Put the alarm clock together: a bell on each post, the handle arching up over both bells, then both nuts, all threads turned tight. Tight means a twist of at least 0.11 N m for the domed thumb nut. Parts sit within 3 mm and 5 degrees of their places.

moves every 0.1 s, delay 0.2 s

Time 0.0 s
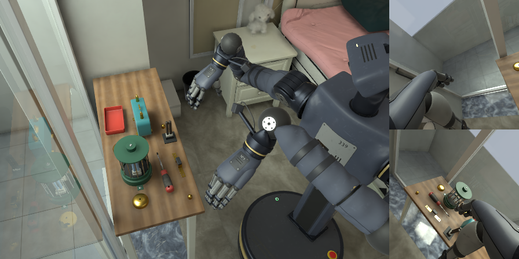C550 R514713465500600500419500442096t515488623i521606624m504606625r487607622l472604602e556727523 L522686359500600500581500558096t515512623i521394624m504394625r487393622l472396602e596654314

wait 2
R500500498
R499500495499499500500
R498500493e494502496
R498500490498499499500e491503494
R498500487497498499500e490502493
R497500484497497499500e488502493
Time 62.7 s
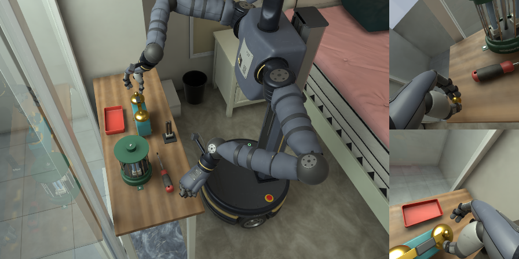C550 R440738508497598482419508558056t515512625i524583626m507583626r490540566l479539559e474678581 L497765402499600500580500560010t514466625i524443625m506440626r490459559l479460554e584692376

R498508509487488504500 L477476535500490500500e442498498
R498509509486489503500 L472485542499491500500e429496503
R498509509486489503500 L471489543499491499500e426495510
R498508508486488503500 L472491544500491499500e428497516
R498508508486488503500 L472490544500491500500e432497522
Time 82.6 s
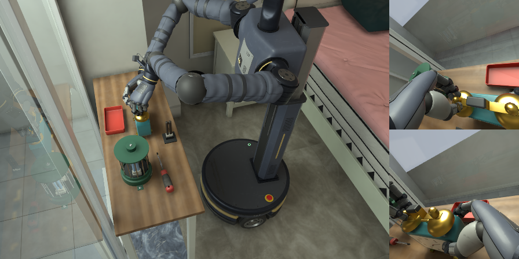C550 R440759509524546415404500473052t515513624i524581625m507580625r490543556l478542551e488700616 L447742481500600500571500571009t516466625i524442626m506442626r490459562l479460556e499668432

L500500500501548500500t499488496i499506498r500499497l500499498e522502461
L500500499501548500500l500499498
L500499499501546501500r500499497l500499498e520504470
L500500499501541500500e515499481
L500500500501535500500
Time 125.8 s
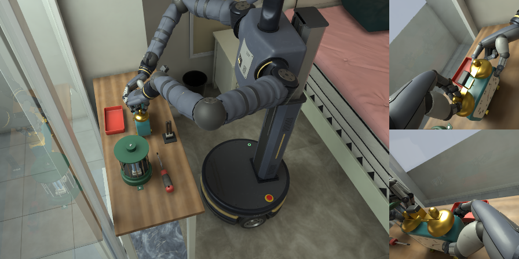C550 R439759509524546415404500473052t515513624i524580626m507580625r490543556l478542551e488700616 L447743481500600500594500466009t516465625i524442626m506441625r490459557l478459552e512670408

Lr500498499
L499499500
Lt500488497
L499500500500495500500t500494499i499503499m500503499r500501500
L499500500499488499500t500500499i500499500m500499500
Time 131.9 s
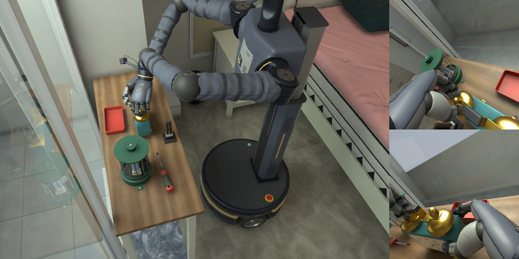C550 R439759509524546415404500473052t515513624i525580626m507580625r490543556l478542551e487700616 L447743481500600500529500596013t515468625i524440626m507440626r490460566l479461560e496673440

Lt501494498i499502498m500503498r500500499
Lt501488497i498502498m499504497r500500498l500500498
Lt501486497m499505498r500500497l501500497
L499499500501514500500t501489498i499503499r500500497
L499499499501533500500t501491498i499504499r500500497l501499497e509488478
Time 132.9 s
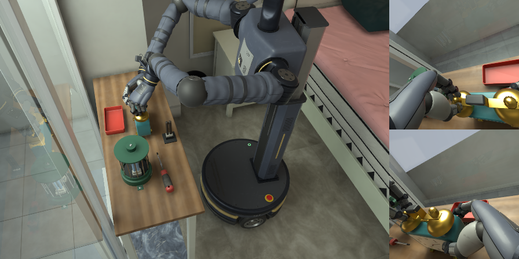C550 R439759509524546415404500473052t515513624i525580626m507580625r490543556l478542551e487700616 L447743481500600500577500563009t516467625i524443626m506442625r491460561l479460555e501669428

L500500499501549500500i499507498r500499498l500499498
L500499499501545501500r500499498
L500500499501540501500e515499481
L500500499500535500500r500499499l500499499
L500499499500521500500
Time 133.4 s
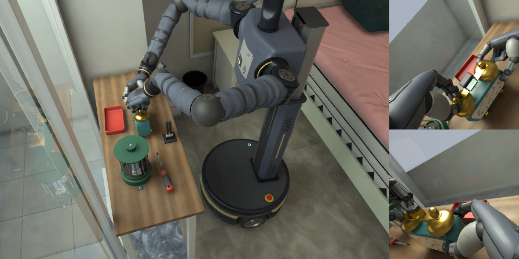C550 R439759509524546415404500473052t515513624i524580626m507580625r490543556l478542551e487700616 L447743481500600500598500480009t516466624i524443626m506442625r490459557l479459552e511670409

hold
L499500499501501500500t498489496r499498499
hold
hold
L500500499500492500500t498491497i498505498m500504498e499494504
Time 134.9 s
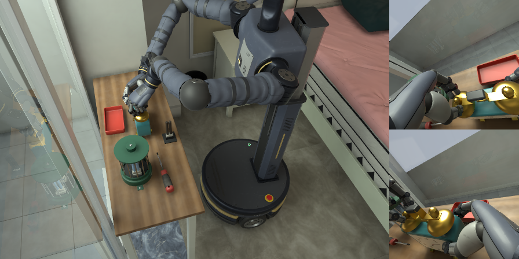C550 R439759509524546415404500473052t515513624i524580625m507580625r490543556l478542551e487700616 L447743480499600500576500565022t516473624i524435626m506436626r490459559l478460553e501669428

L501501501499483499500t500499500r500500502l500500502
Lr500500502l500500502
Lr500500502
Lt500499500i500503500m501502500r500500502l501501502
Rt500530493m499484495 Lt500495500i500507500m501505500
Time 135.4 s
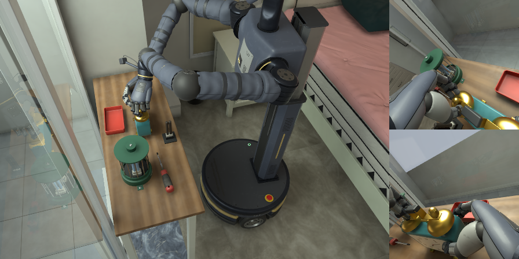C550 R439759509524546415404500473052t515513624i524580625m507580625r490543556l478542551e487700616 L447743481500600500529500596021t515471624i524435626m506436626r490459564l478460558e496672440

Lm500505500
Lt500495500i500507499m500506499
Lt500501500i500507500m500506500
Lt500498499i500502499m500501499
Lt501488497i499505498m499504498r500500498l500499499
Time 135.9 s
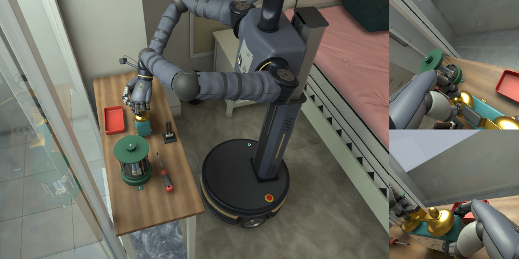C550 R439759509524546415404500473052t515513624i524580625m507580625r490543556l478542551e487700616 L447743481500600500529500596012t515468625i524442626m506440626r490460566l479461560e496672441

Lt502479493i498508496m499507496r500500497l501500497
Lt503476491i498510496m499510495
Li498511496r500500497l501500497
Lm500511495r500500497l501500497
L500499499501514500500t502478492i497511495
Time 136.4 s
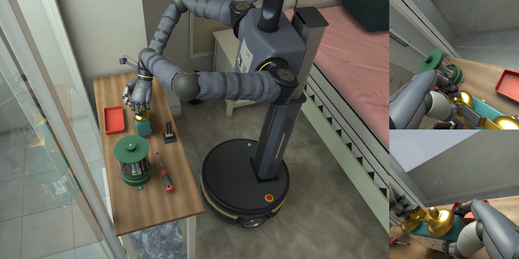C550 R439759509524546415404500473052t516513624i524580625m507580625r490543556l478542551e487700616 L447743481500600500529500596008t515466624i524444626m506442625r490460564l479461557e496672441

L500499499501534500500r500500497l500500498e509489477
L500499499500545501500l500500498
L500499500500548501500
L500499500500549500500i497512496r500499497l500499498e519494461
L500499500500549500500
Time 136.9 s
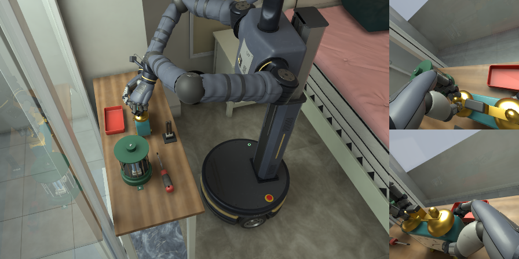C550 R439759509524546415404500473052t516513624i524580625m507580625r490543556l478542551e487700616 L447743481500600500565500576008t516466624i524444625m506443625r490460560l479461554e499669432

L500499500501549500500e522501461
L500499500501549500500
L501499500501545500500t497479491i497514494r500499499l500499499
L501500500501540500500m500507496e515500481
L501500501501535500500t492478492i497516494m500505498e510495490
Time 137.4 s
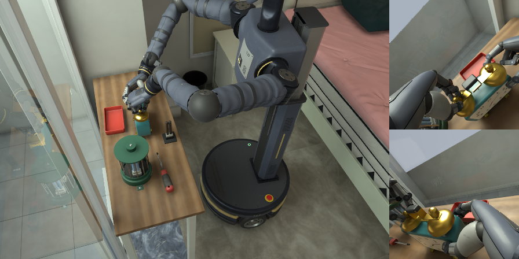C550 R439759509524546415404500473052t516513624i524580625m507580624r490543556l478542551e487700616 L447743480500600499600500496007t520465624i524442626m506444625r490459557l479460552e509669412

L501499502501522500500t488479492m500502499r499499499l500499500
L501499502501509500500t485479491m500499500
hold
L502500502t483481492r500499500
hold
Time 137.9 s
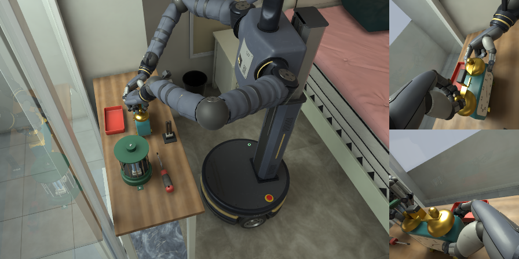C550 R440759509524546415404500473052t516513624i524580625m507580624r490543556l478542551e487699616 L447743480499600499587501450006t526464624i522438627m506448623r490458556l478458551e514668407

Lt492486495i499515495m500501500
L501500502501500498500t496495499i500505499
L501500503501496498500t501500500i500499500m500499500r500501500
L502500503500482498500t500502500i500498500m500497500e495511502
L501500502500467499500t500503500i500496500m500496500e490519505
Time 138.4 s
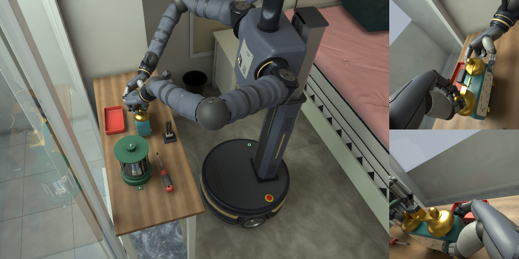C550 R440759509524546415404500473052t516513624i524580625m507580624r490543556l478542551e487700616 L447743480499600500587501452007t526464624i522437627m506447623r490457556l478458551e514669407

L500501501500457500500t500504500i499495500m500495500
L499500502500451500500t495505500i500496499m500492501r500501502l501502502
L499500502500447500500t492504500i501499498m500491501r500501506l500501502e476497537
L499500501500446500500t492502500i502502498m500494501r500500505l501502506
L499500500499446500500t494500500m500498501r500501503l500501504
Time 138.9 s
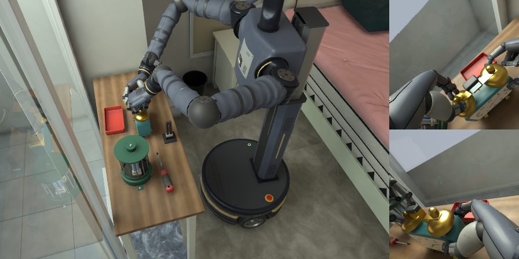C550 R440759509524546415404500473052t515513624i524580625m507580624r490543556l478542551e487699616 L447743480500600500600500508017t525469624i522433627m506441623r490458557l478459551e508673413

L500500500499446500500i501502500r500500502e479504545
L500501500499458500500t498500500r500500502l500500502e486498537
L500500500499479500500r500500502
Lt499500500r500500502
Lr500500502l500500502
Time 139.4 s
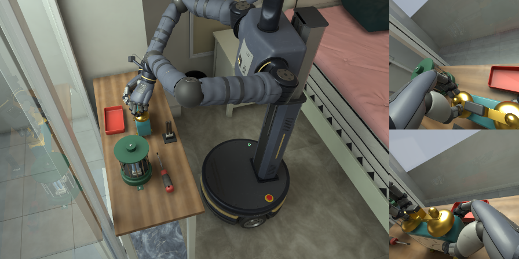C550 R440759509525546415404500472052t516513624i524580625m507580624r490543556l478542551e487699616 L447743481500600500551500586020t516471624i524435626m506435625r490459563l478461557e498673433

Lr500500502
Lt500496500i500506499m500504500r500501502l501500501
Li500506500
Lt500496500m500504500
L500500500t500501500i500504500m500504500
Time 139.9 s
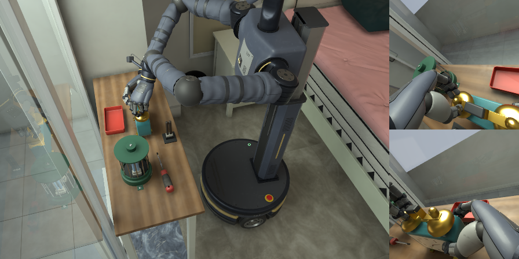C550 R440759509524546415404500472052t515513624i524580625m507580624r490543556l478542551e487699616 L447743481500600500550500587017t515470624i524438625m506437625r490460566l479461559e497673435

Li500506500m500504500
Lm500505500
Li500506500m500499500
Lt500491498i499504498m500503498r500500499
Lt501482495i498507496m500507496r500500497l500500498
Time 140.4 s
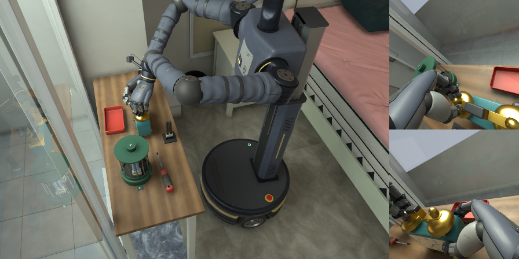C550 R440759509524546415404500472052t515513624i524580625m507580624r490543556l478542551e487699616 L447743481500600500549500587012t515471624i524445626m506442626r490460566l479460559e497673435

hold
Lt501485495i498507497r500500497l501500497
Li498508497m499508497r500500497
L500500500500510500500r500500497l501500498
Rm499485497 L500500499500527500500r500500497l500500498
L500499499500540500500e514492469
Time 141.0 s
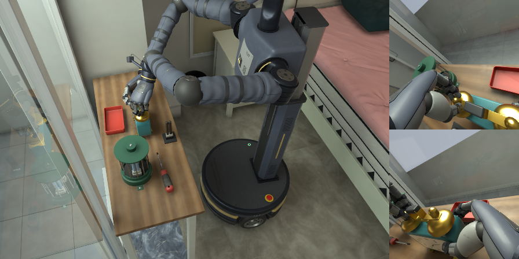C550 R440759509524546415404500472052t515513624i524580625m507580624r490543556l478542551e487699616 L447743481500600500550500587009t516467624i524445625m506442625r490460563l479460556e497673435

L500499499500544500500t499484495i498509497r500500497l500500498
L500500500500545500500t497482494i497511496l500499498
L501500500501545500500t496480493m500507497r500499498l500499498e520501465
L501499499501544500500t494480492i497511495m500508496r500499498l500499498
L501499498501544500500t493481493
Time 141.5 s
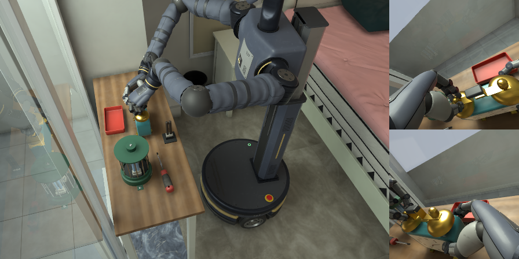C550 R440759509524546415404500472052t515513624i524580625m506580625r490543556l478542551e487700616 L447743481500600500590500544007t520467624i524445625m505444624r490460559l479460554e504672420

L500499498500535501500t491482493i498513495r499499499l500499499e516502478
L499499499501518501500t490483493
hold
Lt488483493i497512495r500498499
L500499500
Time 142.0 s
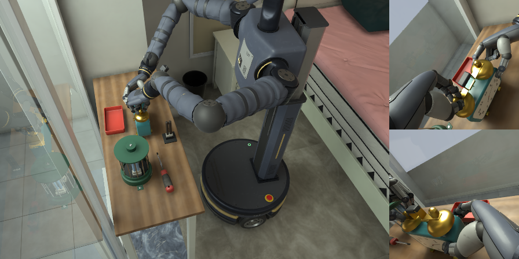C550 R440759509524546415404500472052t516513624i524580625m506580625r490543556l478542551e487700616 L447743481499600500597501475005t523464623i524444626m505445624r490459557l478459551e512672408

Lt486483493m501508496
hold
L501499499
hold
hold
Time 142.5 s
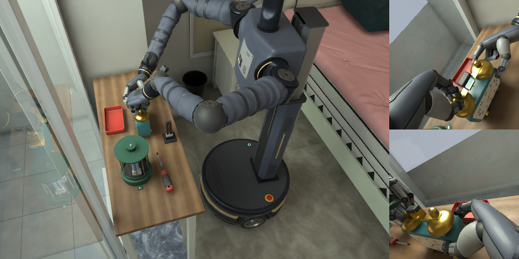C550 R440759509524546415404500473052t516513624i524580625m506580625r490543556l478542551e487700616 L447743481499600500596501474005t522464624i524445626m505444625r490457556l478458551e512673407

Lt495488496i498509497m500507497
Lt496496499i499503499m500502499
Lt500501500i500499500m500499500
Rt499530493 Lt499502500i500498500m500497500
L500499500t499504500i500497500m500496500
Lt499504500i500497500m500496500
Lt496507500i500491499m501493500r500500503l501502502
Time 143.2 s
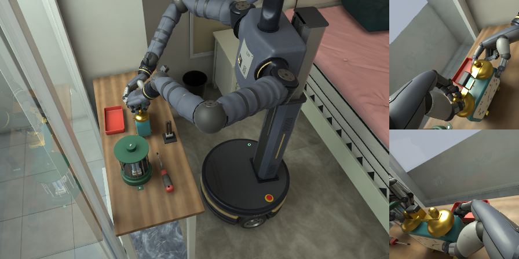C550 R440759509524546415404500473052t516513624i524580625m506580625r490543556l478542551e487700616 L447743480499600501596501473009t523466624i525442626m505442625r490457556l478458551e512673407

Lt495504500i499493499m501495500r500501504l501503503
Lt494502500i499496499r500502507l500502505
Lr500501504
Lr500500504l500500503
Lr500500502
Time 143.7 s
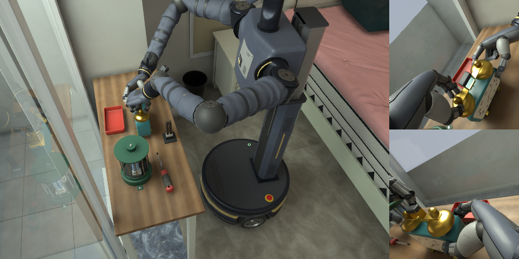C550 R440759509524546415404500473052t515513624i524580625m506580625r490543556l478542551e487700616 L447743480499600501596501473023t518472624i524434625m506435625r490459560l479461554e512672407

Lr500500502l501500502
Lr500500502
Lr500500502l500500502
Lr500501501
Lr500501501l500500501
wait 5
L500501501499499500500t499499500m500501500
L500501501499494500500t500493499i499502500m500503499r500500498l500500499
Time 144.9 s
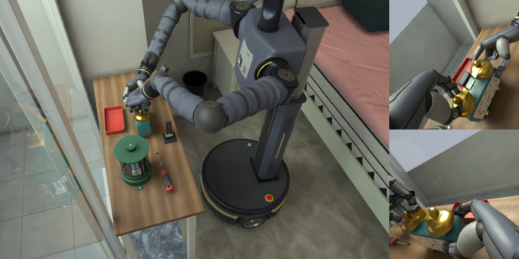C550 R440759509524546415404500473052t515513624i524580625m506580625r490543556l478542551e487700616 L447743481500600501596501473022t516472624i524435625m506435625r490460566l479461559e512672407

L500500501500480499500t500498500i499500500m500501500r500500499l501500500
L500500500500465499500t500493499i499503500m500504499r500500498l500500499e486496520
L499500501500458500500t500503501i500500501m501499501r500500501l500500501
L499500501499456501500
L499500501499456500500t500504501i501499500e480498536
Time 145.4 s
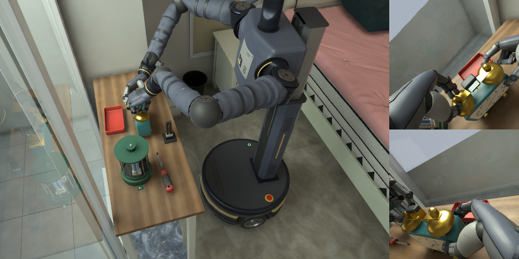C550 R440759509524546415404500473052t515513624i524580625m506580625r490543556l478542551e487700616 L448743481501600500600499509015t515467623i523436625m506438624r490460565l479461559e509672412

L499500500500456500500
L499500500500456500500
L500501500499459499500e485506534
L500500501499474499500
hold
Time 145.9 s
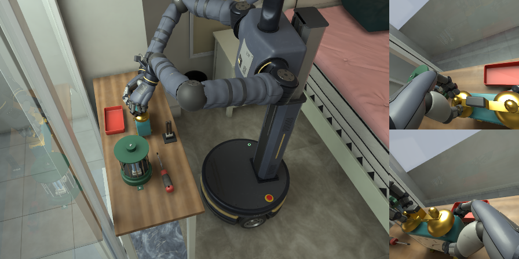C550 R440759509524546415404500473052t515513624i524580625m506580625r490543556l478542551e487700616 L447743481499600501562500578021t515471625i524436625m507436625r490460566l478461560e499673429

L500500500500498500500
L500500499
hold
Lt500495500i500504500m500505500
Lt500494500
Lt500494500i500505500m500506500
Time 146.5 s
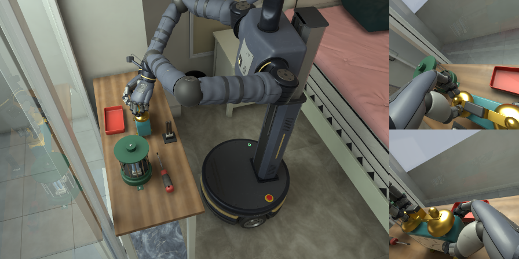C550 R440759509524546415404500473052t515513624i524580625m506580625r490543556l478542551e487700616 L447743481500600500549500587021t515471625i524436625m507436626r490460566l478461560e497674435

Lt500499500i500505500m500506500
Li500505500m499501499
Li500505500
Lt500493498i499502499m499505498
Lt501485496i498504498m500509497r500500498l501500498
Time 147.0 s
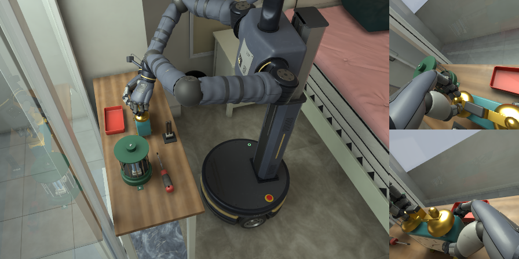C550 R440759509524546415404500473052t515513624i524580625m506580625r490543556l478542551e487700616 L447743481500600500549500587012t515469625i524442626m507441627r490460566l478461560e497673435

Lt501484495i498505497m500509497r500500497
Lt501483494i499507497m500509496l501499497
Rt498530493m500485496 L500500500500503500500t501482494m499510496r500500497l501500497
L500500500500519500500r500500497
L500500500500535500500i498507498r500500497l500500498
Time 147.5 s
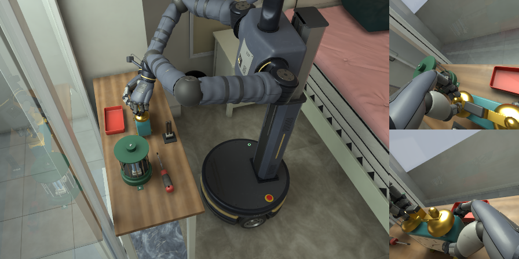C550 R440759509524546415404500473052t515513624i524580625m506580625r490543556l478542551e487700616 L447743481500600500549500587010t515467625i524443625m507442626r490460564l479461558e497674435

L500500499500543500500i498506498r500500497l500500498e516493466
L500500499500544500500t498482494i498507498l500500498
L500500500500544500500t497480493i498509497m500509496r500499497l500499498e520498464
L500500500501545500500t495478492i498511496m500509496l500499498
L500500500501545500500t492478491i497513495e521503468
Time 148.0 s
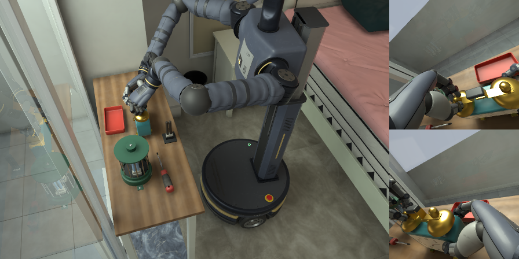C550 R440759509524546415404500473052t515513624i524580625m507580625r490543556l478542551e487700616 L447743481500600500590500545007t520466624i524443625m505444625r491460559l479461554e503671422

L500500500501542501500t490479491r499499499l500499499
L500499501501526501500t487480492i497515494m501505497r499499499l500499499
L500499501500510500500t484482492i498517493m501503498
Lt482482492i498516494r500499499l500499499
Li498514495m500501499
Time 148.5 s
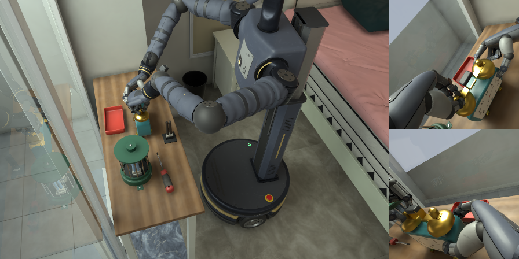C550 R440759509524546415404500473052t515513624i524580625m507580625r490543556l478542551e487700616 L447743480499600500597501475003t526462623i523440626m505450624r490459557l478459552e512673407

Lt489486494i499511496
Lt495495499i500504499m500501500
Lt500501500i500499500m500499500r500501500l500501501
Lt500503500i500498500m500498500
Lt499504500i500497500m500496500
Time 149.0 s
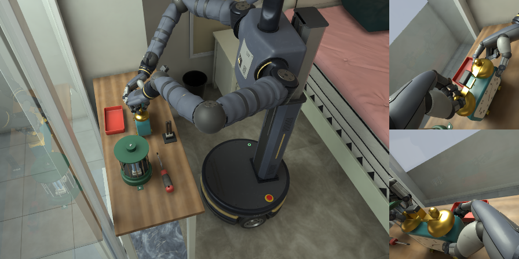C550 R440759509524546415404500473052t515513624i524580625m507580625r490543556l478542551e487700616 L447743480499600500597500474003t528462623i524439626m505450624r490458556l478458551e512673407

Lt499505500i500496499m500495500
Lt493509501i500495499m501486501r500501502l500500502
Rt500530494 Lt490506501i500498500m501484502r500501506l501501503
Lt490503501m502485502r500501505
L500500500i500502500m501496501l501502504
